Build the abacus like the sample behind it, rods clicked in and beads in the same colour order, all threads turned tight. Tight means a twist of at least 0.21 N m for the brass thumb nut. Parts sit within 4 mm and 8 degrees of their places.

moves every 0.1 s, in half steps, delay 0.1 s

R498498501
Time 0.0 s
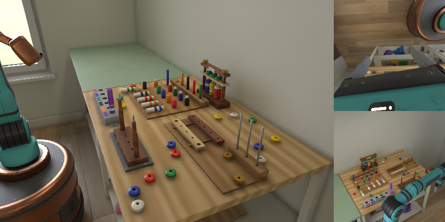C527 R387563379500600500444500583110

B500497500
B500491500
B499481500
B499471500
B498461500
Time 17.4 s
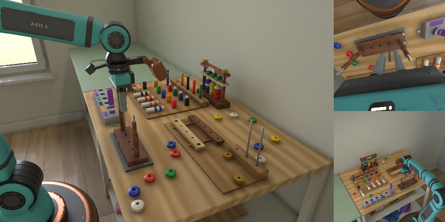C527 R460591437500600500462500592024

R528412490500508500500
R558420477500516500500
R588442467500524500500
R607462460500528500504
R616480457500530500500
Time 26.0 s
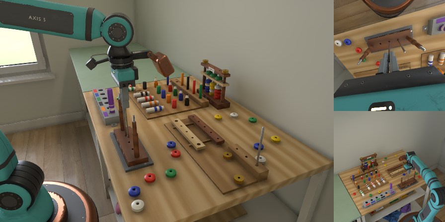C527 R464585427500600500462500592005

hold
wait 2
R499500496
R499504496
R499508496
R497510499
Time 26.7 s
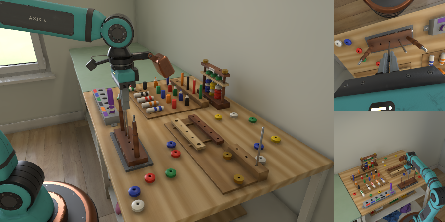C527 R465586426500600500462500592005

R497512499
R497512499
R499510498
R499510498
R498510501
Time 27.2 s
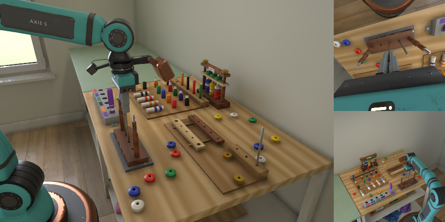C527 R465589426500600500462500592005

R498510501
R498510501
R499510498
R497510499
R497510499
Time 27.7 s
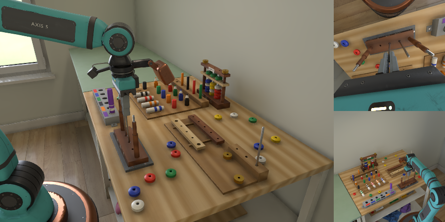C527 R465592426500600500462500592005

R497510499
R499510498
R499510498
R497498499
hold
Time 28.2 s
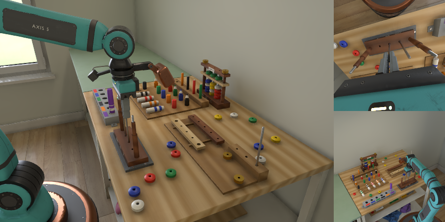C527 R465594426499600500462500592005

hold
hold
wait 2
R500500500
R500504500
R499506498
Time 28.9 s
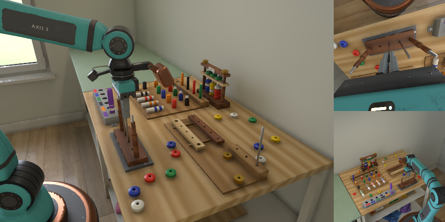C527 R465594426500600500462500592005

R499508498
hold
hold
R497498499
hold
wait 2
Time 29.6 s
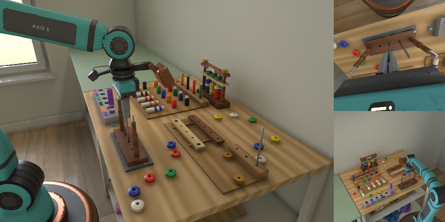C527 R465594426500600500462500592005

R499498498500500500519
hold
hold
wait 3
R498490501
R497476499
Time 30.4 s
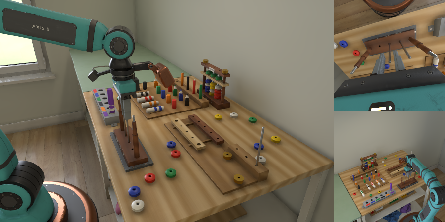C527 R465594426500600500462500592024

R497446499
R501418497
R523408492
R551414482
R582438469
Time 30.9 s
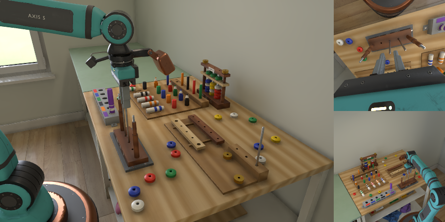C527 R466581426500600500462500592024

R603458461500500500504
R616478457
R620488455
R619496454
R617498454
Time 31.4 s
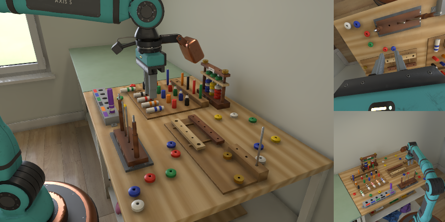C527 R488572418500600501462499592028

R618500456
R621500457
R621502457
R618500456
R616500457
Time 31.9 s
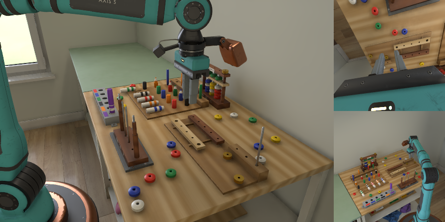C527 R516572408499600501462499592028

R618500456
R619500458
R619502458
R615506459
R607516460
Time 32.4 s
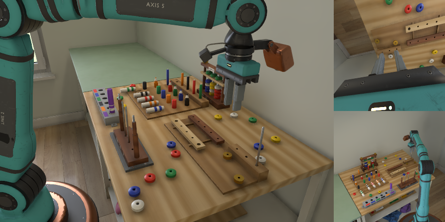C527 R544573398499600500461499592028

R585532470
R557544480
R526542491
R507530495
R497514499
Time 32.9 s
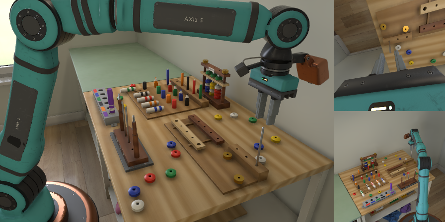C527 R562580392499600500461499592028

hold
hold
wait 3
R497496503
hold
hold
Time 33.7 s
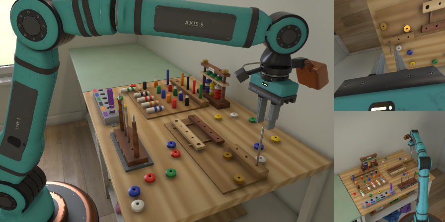C527 R562583392500600500461500592028

hold
R498510501
R500524500
R500538500
R498542501
R496538501
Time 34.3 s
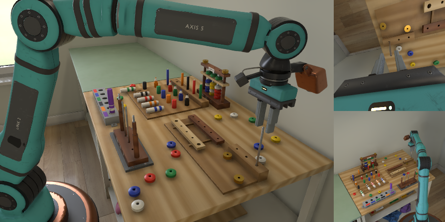C527 R562586392500600500461500592028

R496530501
R498518501
R498510501
R498502501
hold
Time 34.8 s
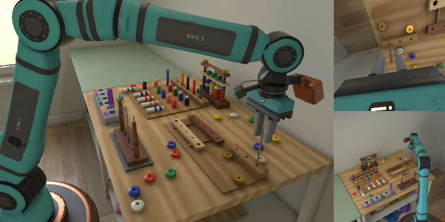C527 R562593392500600500461500592028

R498496501500500500472
hold
hold
hold
hold
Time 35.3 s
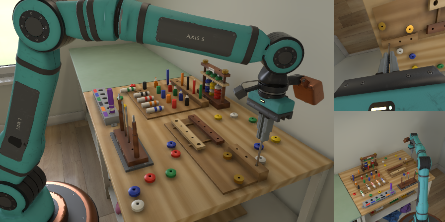C527 R562594392500600500461500592005

hold
R496484501
R496466501
R492436501
R482416504
R453414512
R421428522
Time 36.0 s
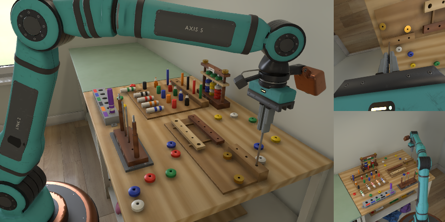C527 R561585392500600500461500592005

R391450528
R378468533
R372484535
R372492535
R372496533
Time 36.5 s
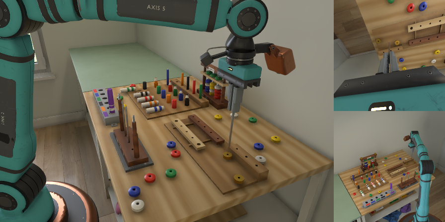C527 R539574398500600500461500592005

R372498533
R372498533
R370498535
R370498535
R370498535
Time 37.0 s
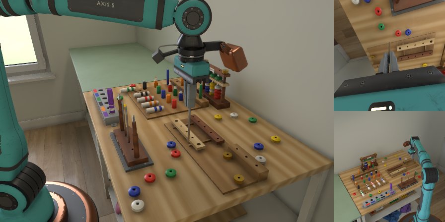C527 R510575406500600500461500592005

R372498533
R372500533
R376506533
R384518531
R411536523
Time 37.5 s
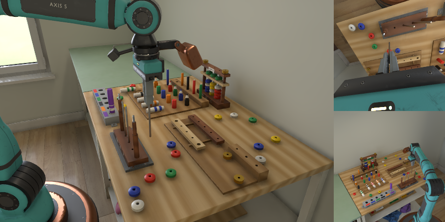C527 R482575413500600500461500592005

R441548514
R473544507
R490532501
R497516499
hold
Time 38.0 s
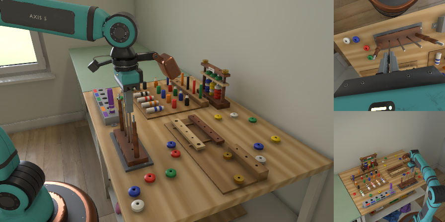C527 R469584417500600500462500592005

hold
hold
hold
R498500501
hold
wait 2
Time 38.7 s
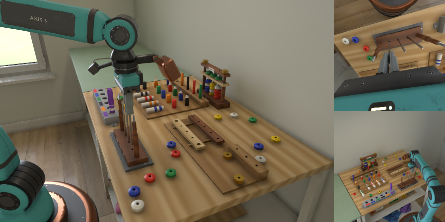C527 R469585417500600500462500592005

hold
hold
R499498498
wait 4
R499502498
R499504496
R499508496
R499510498
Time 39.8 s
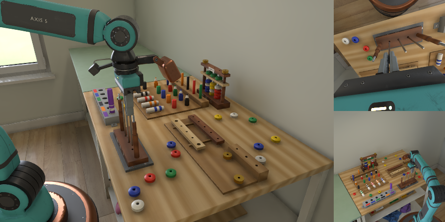C527 R469586416500600500461500592005

R500512500
R500510500
R497510499
R497510499
R497510499
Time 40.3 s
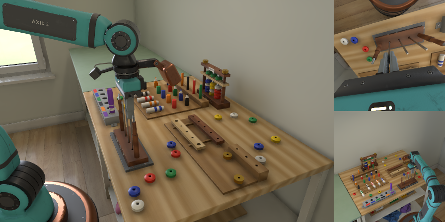C527 R469589416500600500461500592005

R498510501
R497510499
R497510499
R497510499
R500510500
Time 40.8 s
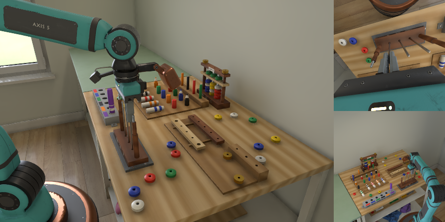C527 R469592416500600500461499592005

R500510500
R499510498
R497510499
R497498499
hold
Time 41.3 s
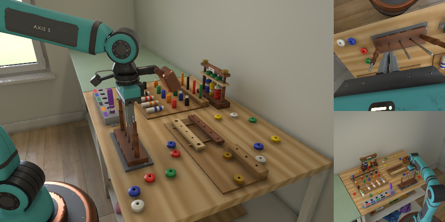C527 R469594416500600500461500592005

hold
R499496498
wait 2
R499500498
R499502498
R499506498
R499508498
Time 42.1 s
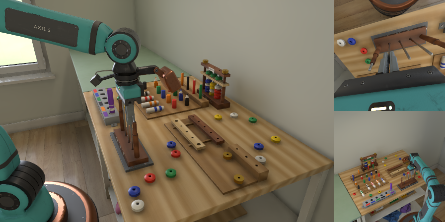C527 R469594416500600500461500592005

hold
hold
R499498498
hold
hold
hold
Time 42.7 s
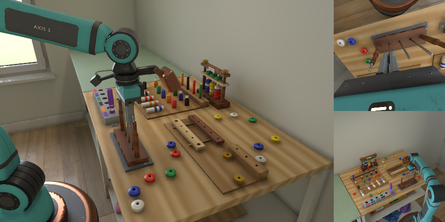C527 R469594416500600500461500592005

R497498499
hold
hold
hold
R499496498500500500519
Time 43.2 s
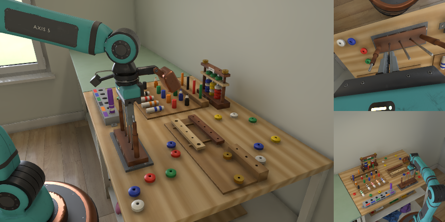C527 R469594416500600500462500592005

hold
hold
hold
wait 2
R497490499
R499478498
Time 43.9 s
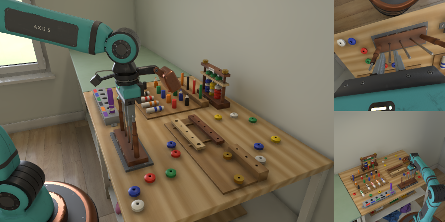C527 R469594416500600500461500592024

R500448500
R499424504
R499420528
R498436556
R500466589
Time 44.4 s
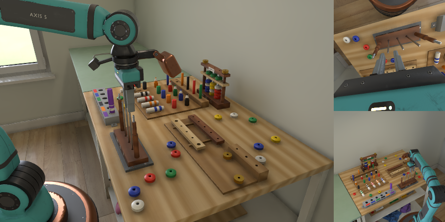C527 R469581419500600500462500592024

R497492611
R495514623
R489526625502502499522
R484534622
R479536622502502499500
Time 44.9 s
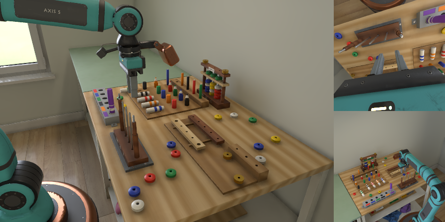C527 R469581444500600499462501592042

R477538621
R472538620
R468538620503502501500
R461538618
R459538617
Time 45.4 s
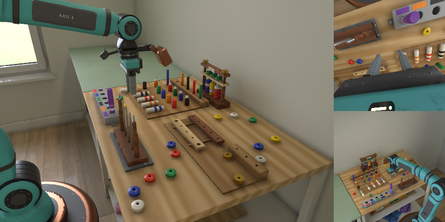C527 R463590471500600499463501593046

R453540614502502499500
R450544611
R448550605
R450560598
R452568585
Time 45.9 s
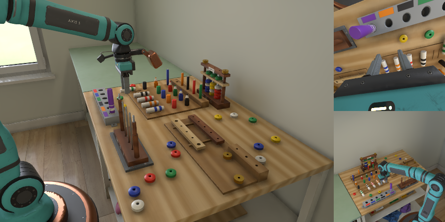C527 R453600496500600499464501593046

R463572562
R474566539
R487552517
R494534506
R498516501
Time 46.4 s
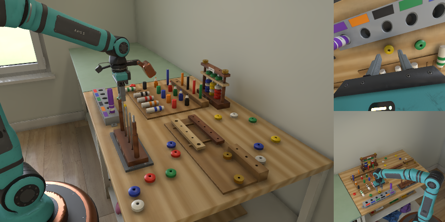C527 R446614507500600500464500593046

R499506498
hold
R499498498500502500500
hold
hold
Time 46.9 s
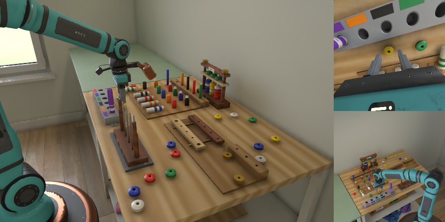C527 R446616507500600500464500593046

R501508497
R502520495
R502532495
R501534497
R501532497
